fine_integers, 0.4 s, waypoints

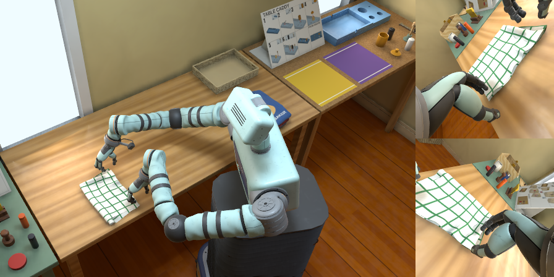R 594 -241 74, -12 -6 -99, 91 39 -14, 35, tips 12 16 105, 18 63 105, 3 63 105. L 483 -96 46, -16 -6 -98, -91 -37 17, 46, tips 13 -10 105, 18 -69 106, 4 -69 105. Base. Camera 500 943 1491, -17 -66 -73, -98 19 6
59418,-24068,7402,-16806,-25626,1801,3454,1240,1564,10473,1757,6263,10529,305,6293,10488,48317,-9598,4636,24818,-16742,-1490,4605,1299,-1008,10480,1790,-6856,10556,367,-6890,10527,0,0,0

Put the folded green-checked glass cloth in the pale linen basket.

58722,-24685,3661,-17148,-27327,-2359,4637,1240,964,10473,1757,6863,10529,305,6892,10488,50105,-9378,3651,27212,-18714,1839,4544,1311,-1023,10481,1709,-6836,10556,363,-6853,10522,-11,-9,-2
